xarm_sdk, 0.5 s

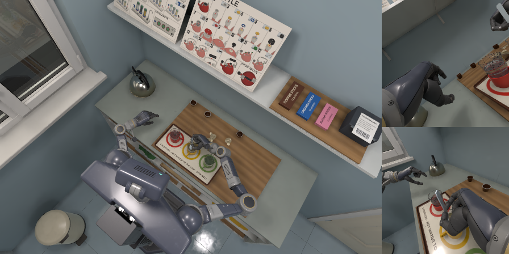R 460 48 970, -50 55 -66, 73 68 1, 0, tips 18 36 106, 19 57 108, 6 45 63, -10 43 56, -22 42 51. L 455 343 952, 66 -24 -71, -66 24 -71, 32, tips 15 -14 125, 15 -79 126, 6 -44 74, -10 -40 66, -22 -39 60. Base. Camera -5 -210 2347, 37 22 -91, 60 -80 5
right.set_servo_cartesian([459.7, 47.6, 970.2, 178.8, -48.4, 134.0])
right.set_gripper_position(2)
right.move_thumb(17.8, 35.6, 106.1)
right.move_index(18.6, 56.7, 108.1)
right.move_middle(6.4, 45.1, 62.6)
right.move_ring(-10.0, 42.8, 55.6)
right.move_little(-21.8, 41.6, 51.1)
left.set_servo_cartesian([455.4, 342.7, 951.9, -135.1, 0.1, -110.0])
left.set_gripper_position(287)
left.move_thumb(15.2, -14.1, 124.7)
left.move_index(15.1, -79.1, 125.7)
left.move_middle(6.4, -43.9, 73.8)
left.move_ring(-10.0, -40.2, 65.9)
left.move_little(-21.6, -38.8, 59.6)
base.move(0.0, 0.0, 0.0)

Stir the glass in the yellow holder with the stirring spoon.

right.set_servo_cartesian([472.7, 37.3, 969.5, 178.9, -48.4, 134.0])
right.set_gripper_position(0)
right.move_thumb(18.7, 41.5, 103.4)
right.move_index(19.5, 51.4, 105.4)
right.move_middle(6.4, 44.7, 62.9)
right.move_ring(-10.3, 42.5, 55.8)
right.move_little(-21.3, 41.4, 51.4)
left.set_servo_cartesian([455.4, 342.1, 952.1, -135.1, 0.1, -110.0])
left.set_gripper_position(282)
left.move_index(15.3, -79.7, 125.7)
left.move_middle(6.5, -44.0, 73.5)
left.move_ring(-10.0, -40.6, 65.4)
left.move_little(-21.3, -38.8, 59.7)
base.move(0.0, 0.2, 0.0)
